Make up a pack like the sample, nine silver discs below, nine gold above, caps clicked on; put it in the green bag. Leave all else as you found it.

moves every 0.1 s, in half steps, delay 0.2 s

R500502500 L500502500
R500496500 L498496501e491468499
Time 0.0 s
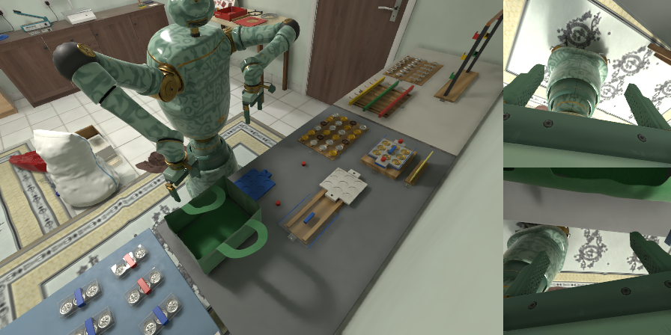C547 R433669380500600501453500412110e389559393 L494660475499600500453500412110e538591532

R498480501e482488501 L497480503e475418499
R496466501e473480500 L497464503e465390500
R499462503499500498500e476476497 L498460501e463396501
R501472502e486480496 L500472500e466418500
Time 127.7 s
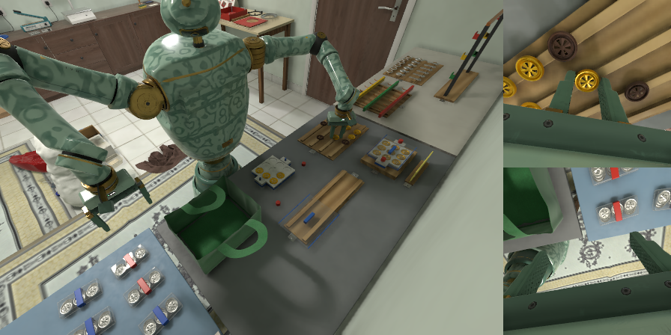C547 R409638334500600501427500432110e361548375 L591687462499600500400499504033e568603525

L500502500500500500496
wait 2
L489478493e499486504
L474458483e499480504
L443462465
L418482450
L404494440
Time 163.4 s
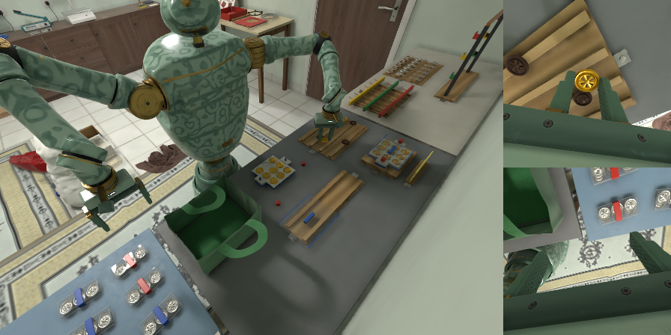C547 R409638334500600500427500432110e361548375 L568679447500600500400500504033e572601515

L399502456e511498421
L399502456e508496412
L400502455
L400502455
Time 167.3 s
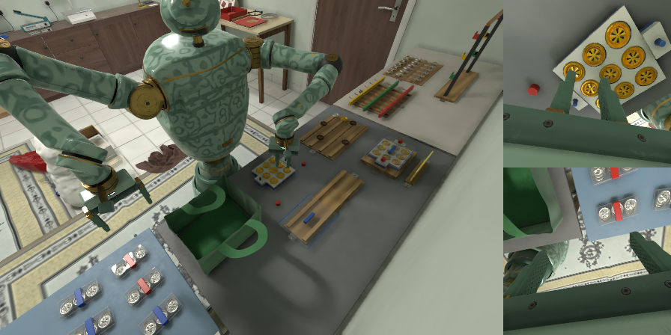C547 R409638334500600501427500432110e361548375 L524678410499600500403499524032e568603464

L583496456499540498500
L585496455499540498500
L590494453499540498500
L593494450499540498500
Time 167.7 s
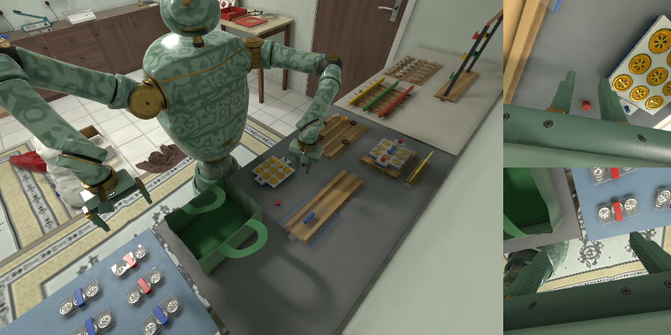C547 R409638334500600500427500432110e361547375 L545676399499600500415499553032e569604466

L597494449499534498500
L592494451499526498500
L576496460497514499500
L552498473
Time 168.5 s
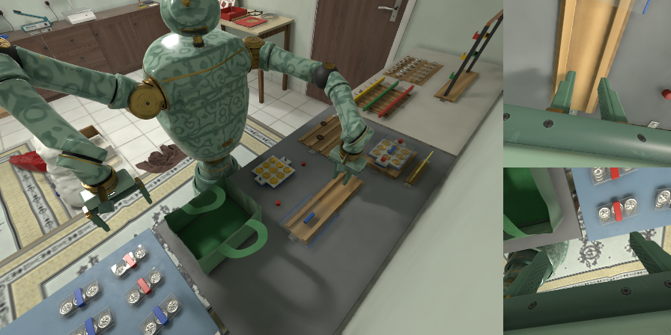C547 R409638334500600500427500432110e361547375 L572674385499600500432499573032e564608456

hold
B500494500
B501483500
B502470501
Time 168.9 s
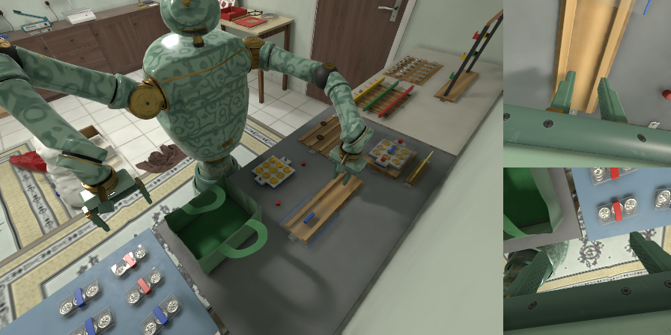C547 R408638334500600500427500432110e360548374 L571674384499600500432499573032e563608456

B503460501
B503453500
B503449500
B503449501
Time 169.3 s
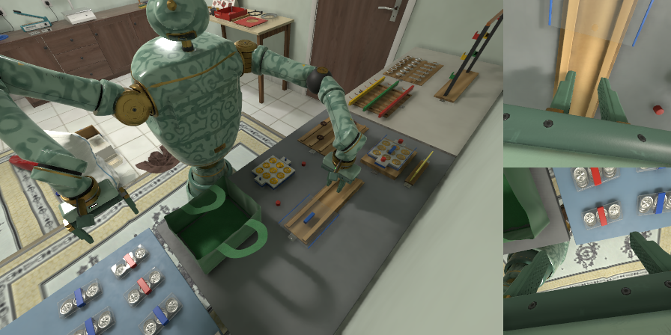C547 R400638324500600500427500431110e354547367 L562674375499600500432499573032e556608448

B502452501
B502458501
B502467500
B502478500
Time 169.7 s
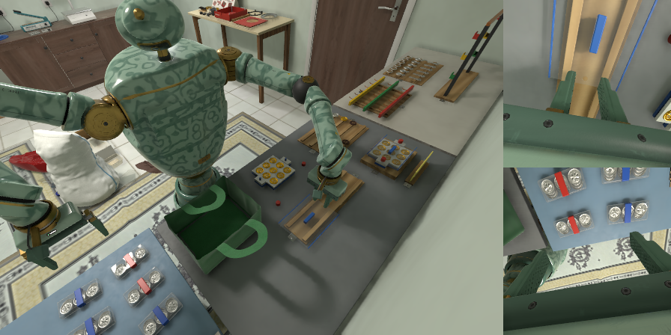C547 R385638309500600501427501431110e339547351 L548674360499600500432499573032e542608433

hold
hold
hold
hold
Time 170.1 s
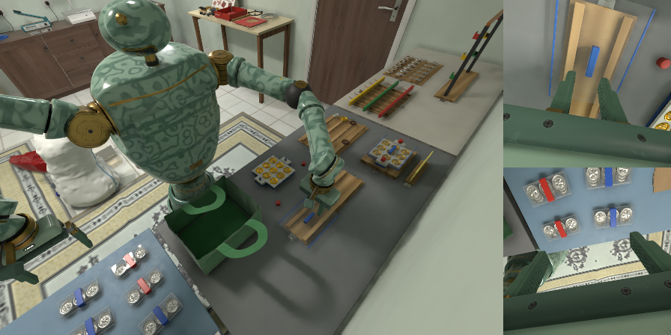C547 R380639303500600501427501431110e332548344 L543674354499600500432499573032e535608426

hold
hold
hold
hold
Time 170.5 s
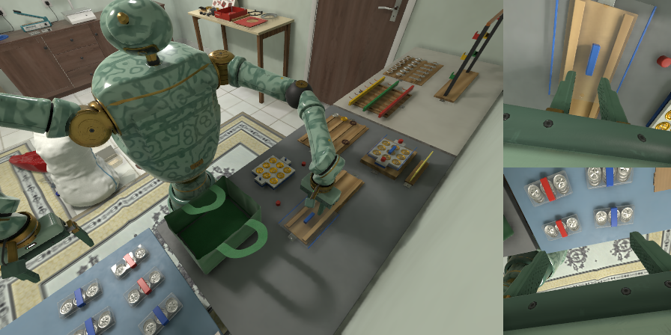C547 R380638303500600501427500431110e332548344 L543674355499600500432499573032e535608426

hold
hold
L495516504
L491530505
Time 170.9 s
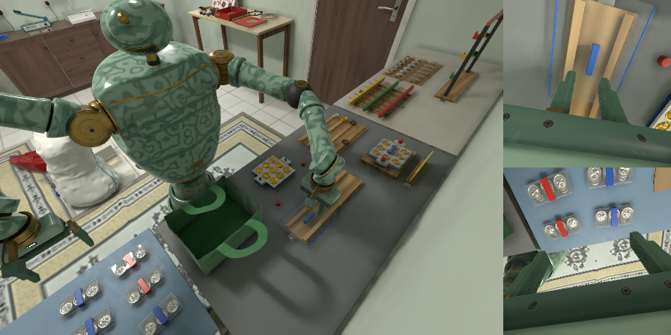C547 R380638303500600501427500431110e332547344 L543674355499600500432499573032e535608426

L493540504
L498542501500502500500
L500542500
L500534500
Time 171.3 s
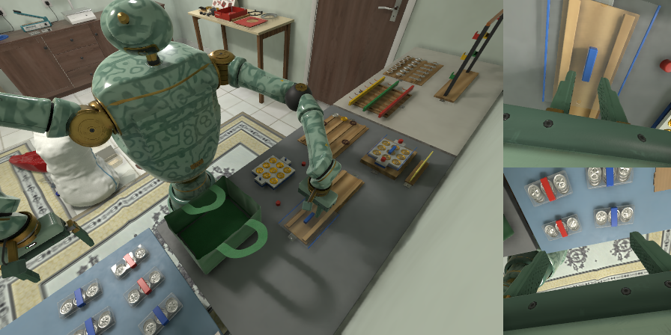C547 R380638303500600501427500431110e332547344 L542680355499600500432499573032e535610426

L500522500
hold
hold
L501502502500500500468
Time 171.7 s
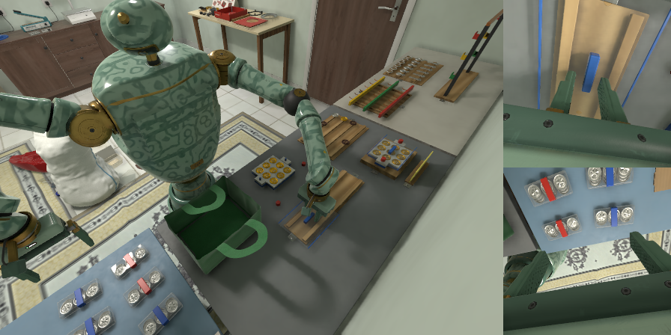C547 R380638303500600501427500431110e332547344 L542686355499600500432499574032e533614425

hold
hold
hold
hold
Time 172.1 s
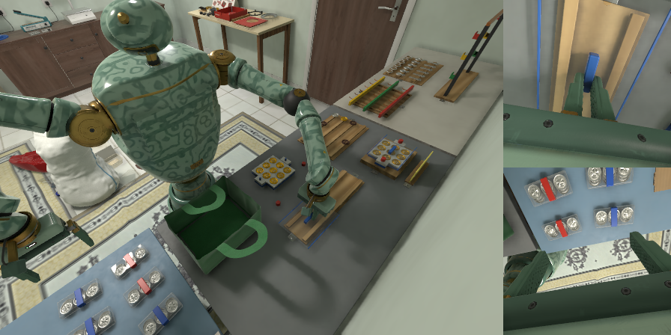C547 R380638303500600501427500431110e332547344 L542686355499600500432499574011e533614426

hold
L496478508
L489456520
L474456552
L461474585500500500500
L452490603
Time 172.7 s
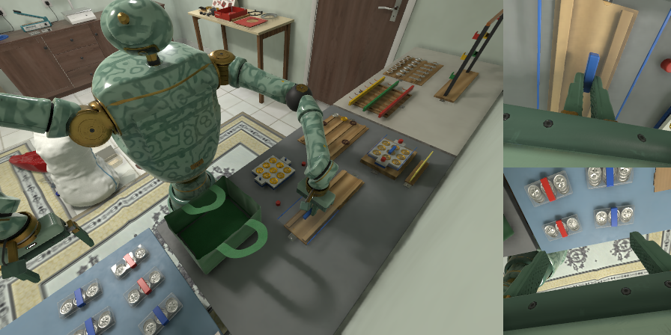C547 R380638303500600501427500431110e332548344 L540679360500600500432500574011e537610432

L450496603e530480591
L448502604
L448502604
L449502606501502502500
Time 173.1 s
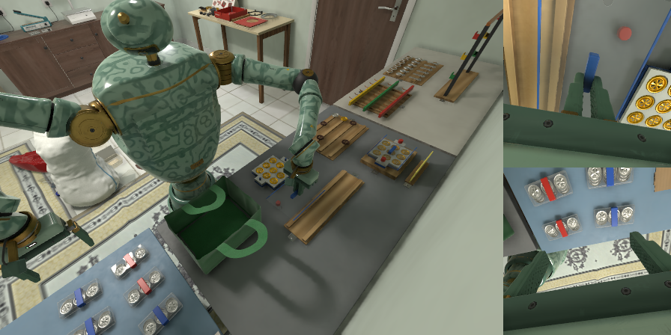C547 R380638303500600501427500431110e332548344 L530678381500600499432500574011e544607452

L451502605
L450504603
L454504594
L464508574
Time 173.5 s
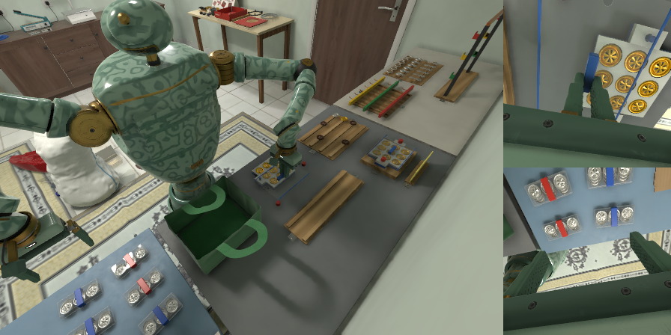C547 R380638304500600501427500431110e332548344 L520678403500600499433500574011e545606470

L475510549
L487508525
hold
hold
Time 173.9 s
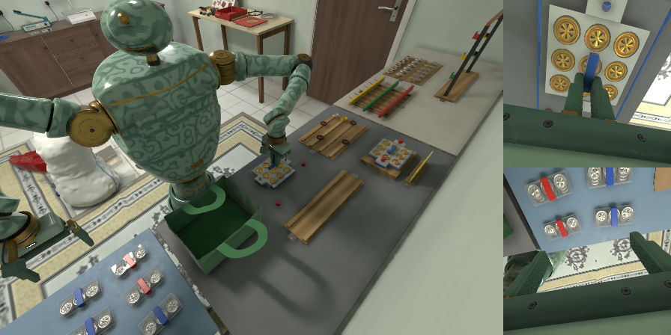C547 R380638304500600501427500431110e332548344 L515679414500600500433500574011e544607479

hold
L501504502
L503508501
L505512503
L503512503500498500500
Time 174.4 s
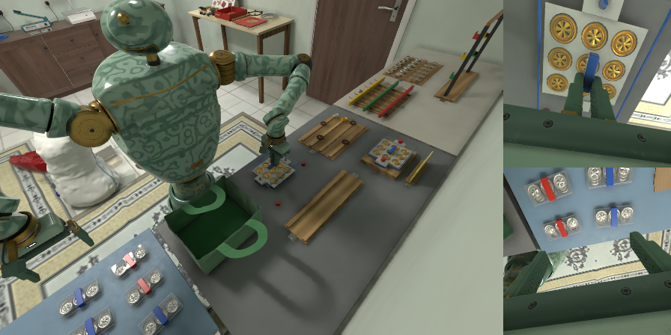C547 R380638304500600501427500431110e332548344 L515679414499600500433500574011e544607479

L501512502
L500512500500500500500
L500512500
L500512500
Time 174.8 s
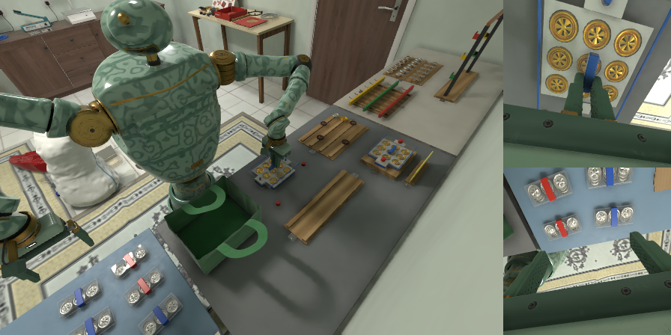C547 R380638304500600501427500431110e332548344 L515682415499600500432500574011e544608479

L498512501
L498510501
L500506500
hold
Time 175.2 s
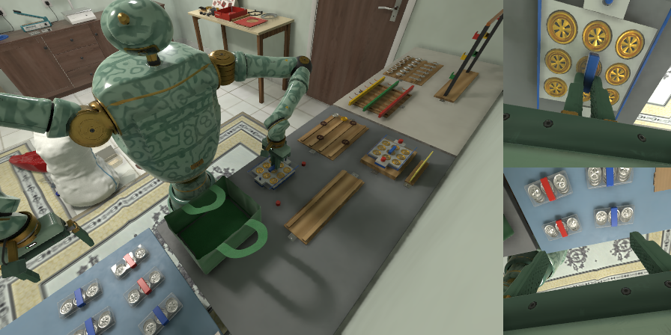C547 R380638304500600501427500431110e332548344 L515684415499600500433499574011e544609479

hold
L500504500500500500521
hold
hold
hold
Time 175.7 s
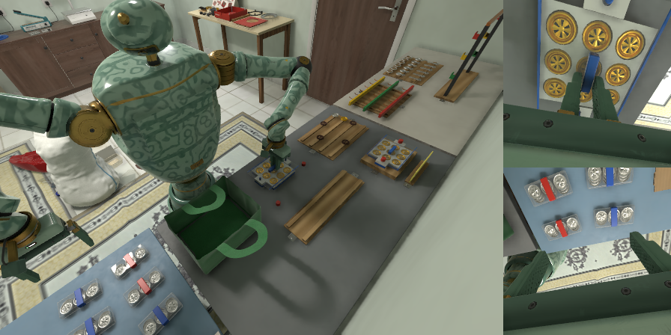C547 R380638304500600501427500431110e332548344 L515684415499600500433499574032e544609479

L501498502
L507484502
L521472506
L550474514
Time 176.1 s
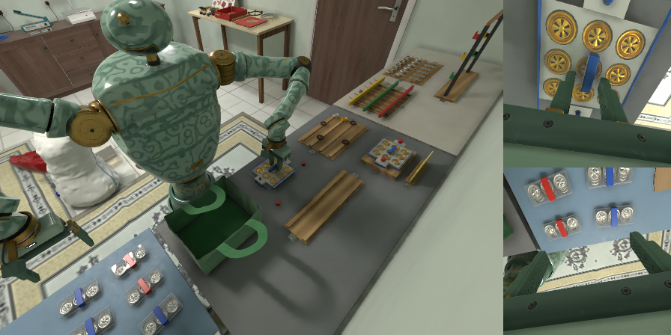C547 R380638303500600501427500431110e332548344 L516683415499600500433499574032e544608479

L575484521
L589494523
L591502524
L586508522
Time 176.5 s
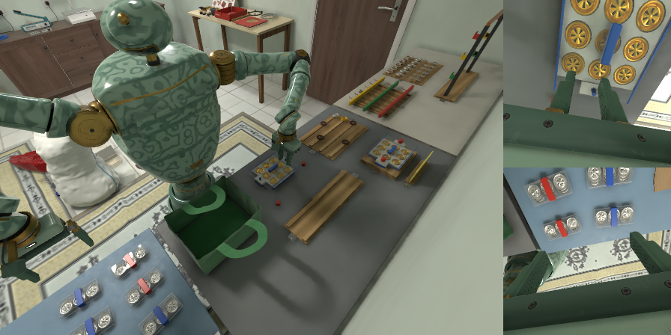C547 R380638304500600501427500431110e332548344 L530678418499600500433499574032e542605488

L574516521499500498500
L546522513
L523524506
L506518500
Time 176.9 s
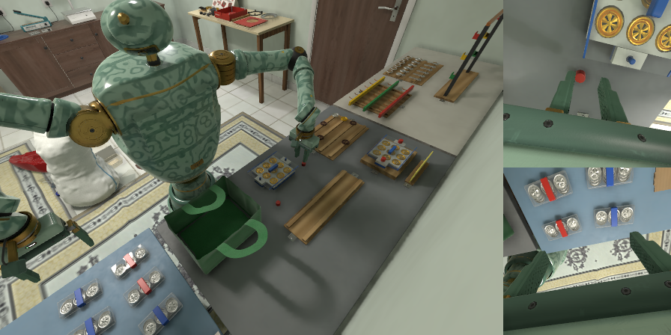C547 R380638304500600501427500431110e332548344 L545681422499600500433499574032e541605492

hold
hold
hold
hold
L504516501
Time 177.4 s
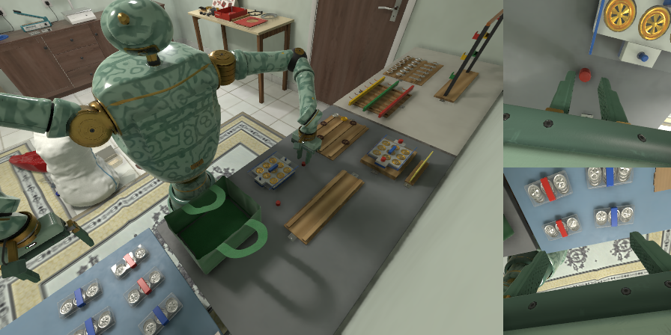C547 R380638304500600500427500431110e332548344 L546683422500600500433500574032e541606492

L507532502
L504534501
L502526499
L500516500
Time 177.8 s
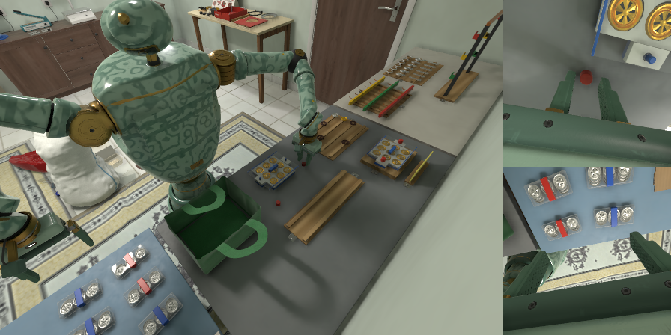C547 R380638304500600501427500431110e332548344 L547688422499600500433500574032e541607491

Le501494497
hold
L500502500
hold
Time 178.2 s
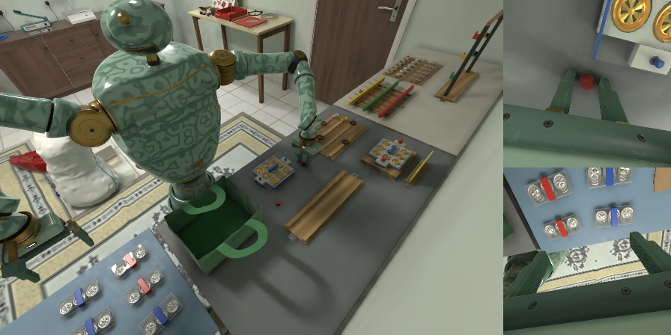C547 R380638304500600501427500431110e332547344 L547690422500600500433500574032e541607490

L500502500500500500468
hold
hold
hold
hold
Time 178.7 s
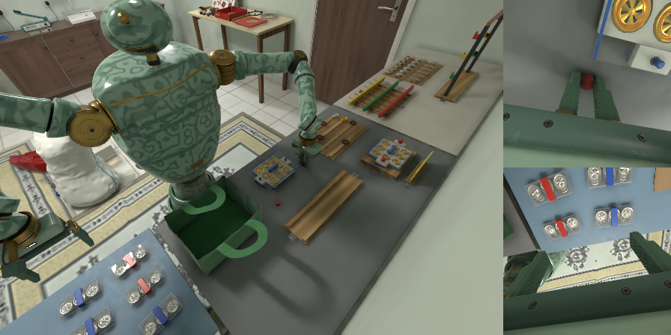C547 R380638304500600501427500431110e332548344 L547690422500600500433500574017e541607490

hold
L499478503
L496452501
L478430505
L458424507
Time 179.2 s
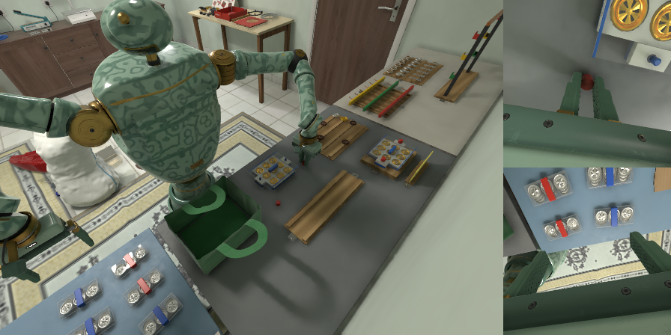C547 R380638303500600501427500431110e332548344 L546685422500600500433500574017e541606491

L432446511
L416476511
L426496510
L450500509
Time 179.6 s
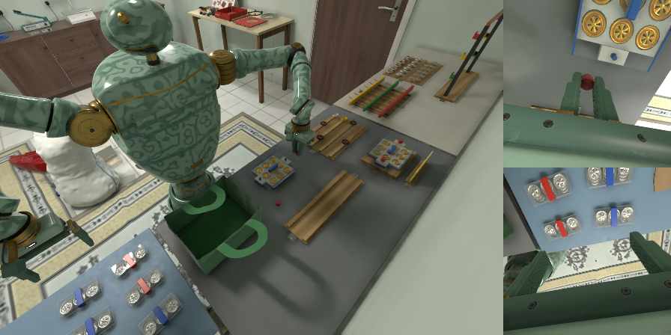C547 R380638304500600501427500431110e332547344 L536673424500600499433500574017e540602495

L475502506
hold
hold
hold
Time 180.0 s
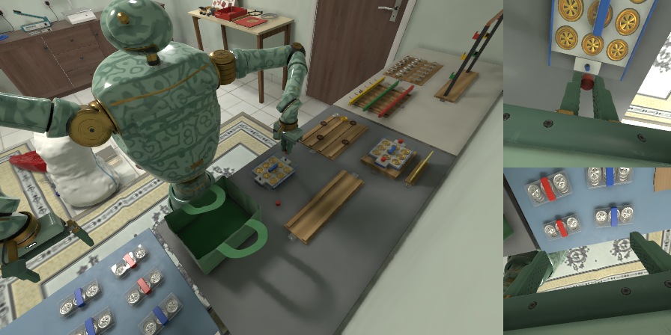C547 R380638304500600501427500431110e332548344 L527673425500600500433500574017e539603496

L498522501
L498540501
L498540501
L498528501
L500520500
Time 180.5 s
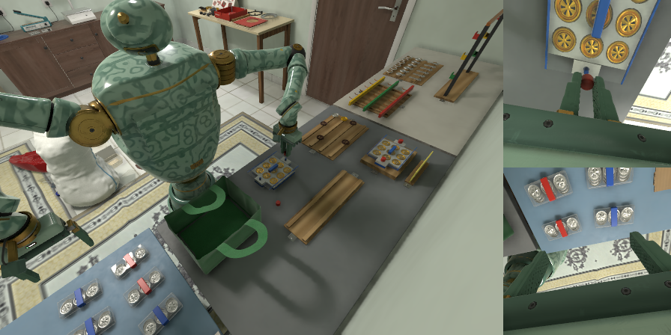C547 R380638304500600501427500431110e332548344 L527678425499600500433499574017e540605495

L500514500
L500510500
L500508500
hold
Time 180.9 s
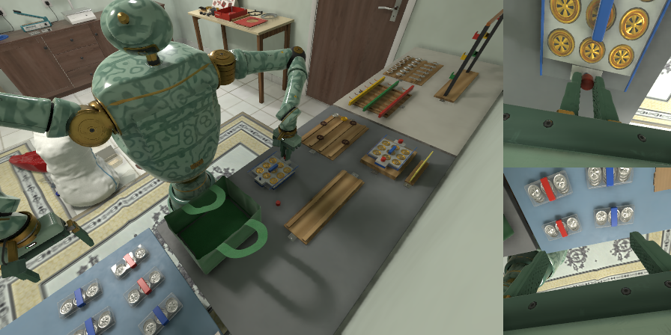C547 R380638304500600501427500431110e332548344 L527681425499600500433500574017e540606494

hold
L498502501
hold
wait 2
L498506501
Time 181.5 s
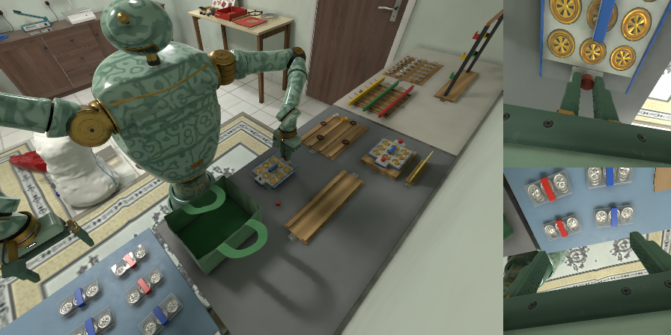C547 R380638303500600501427500431110e332548344 L527682425500600500433500574017e540606494

L498510501
L498512501
L498512501
L498514501
L498518501
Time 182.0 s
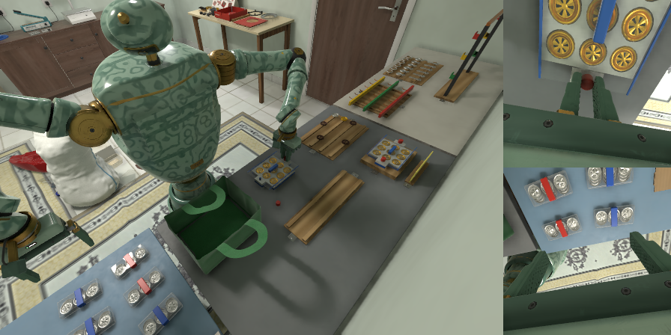C547 R380638304500600500427500431110e332547344 L527683425500600500433500574017e540606494

L498522501
L498524501
hold
hold
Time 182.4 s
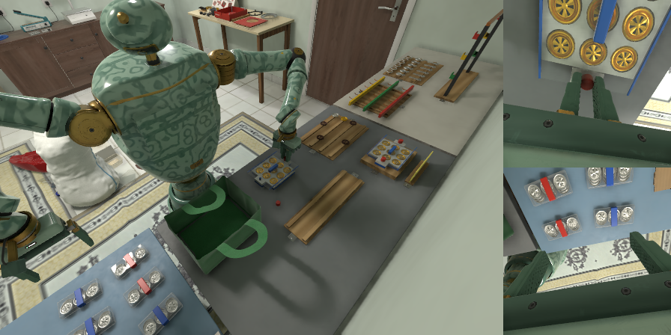C547 R380638304500600500427500431110e332547344 L527683425500600500433500574017e540606494

hold
L498518501
L498512501
L498508501
L498504501501500502515
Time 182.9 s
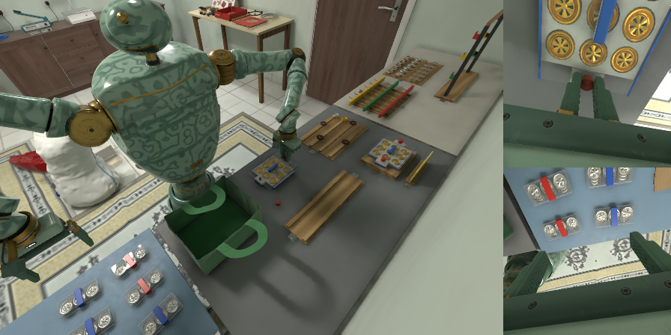C547 R380638304500600501427500431110e332548344 L527684425500600500433500574017e540607493

L498502501
hold
hold
L500498500
L499482498
